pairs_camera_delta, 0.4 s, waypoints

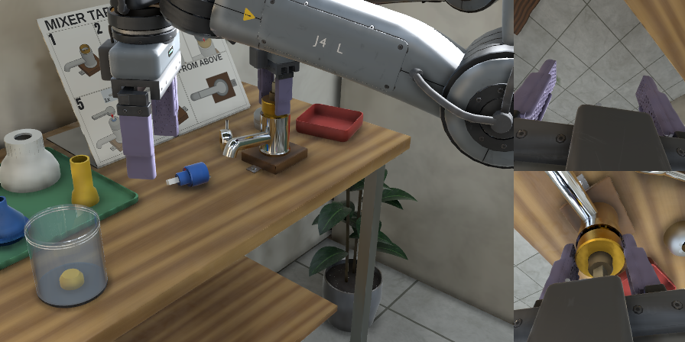R 33 -130 1243, 0 88 48, -47 -42 77, 52. L -113 -29 718, 0 88 48, 12 -48 87, 94. Base. Camera 1453, 0 -88 -48

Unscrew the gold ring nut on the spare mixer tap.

R: position x=+0 y=-3 z=+0 rotation rx=+0.3 ry=-43.1 rz=-23.7 grip=-14 | L: position x=+0 y=+0 z=+0 | base forward=+0 left=+0 turn_left=+0.0
